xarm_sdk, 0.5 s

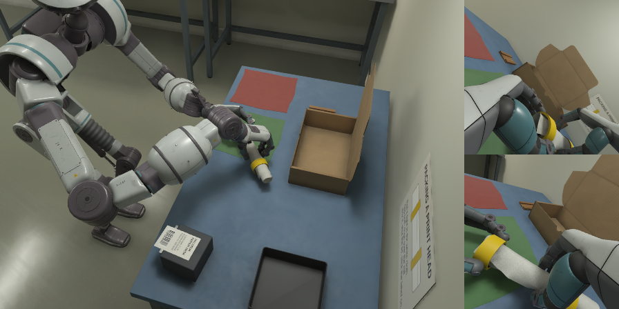R 791 -71 910, -1 6 -100, 79 61 3, 31, tips 20 28 154, 29 80 155, 6 80 155. L 713 21 920, 62 -79 0, -79 -62 1, 50, tips 21 -19 153, 30 -90 154, 6 -90 154. Base. Camera 997 -1006 1939, -20 65 -74, 96 29 0
right.set_servo_cartesian([790.7, -70.8, 909.6, 178.5, -3.3, 128.0])
right.set_gripper_position(223)
right.move_thumb(20.5, 28.2, 153.6)
right.move_index(29.3, 80.0, 155.1)
right.move_middle(5.8, 79.5, 155.2)
left.set_servo_cartesian([713.5, 20.9, 920.2, 87.7, -89.3, 40.3])
left.set_gripper_position(359)
left.move_thumb(21.4, -19.4, 153.4)
left.move_index(29.5, -90.1, 154.4)
left.move_middle(5.7, -89.8, 154.3)
base.move(0.0, 0.0, 0.0)

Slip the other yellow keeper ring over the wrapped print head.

right.set_servo_cartesian([790.4, -70.8, 911.3, 178.5, -3.2, 128.0])
right.set_gripper_position(118)
right.move_thumb(22.8, 53.2, 147.6)
right.move_index(29.0, 63.9, 150.2)
right.move_middle(6.2, 70.7, 151.5)
left.set_servo_cartesian([719.6, 12.0, 920.0, 85.8, -89.3, 42.2])
left.set_gripper_position(255)
left.move_thumb(22.5, -32.8, 152.3)
left.move_index(29.9, -82.4, 153.7)
left.move_middle(5.5, -85.1, 153.6)
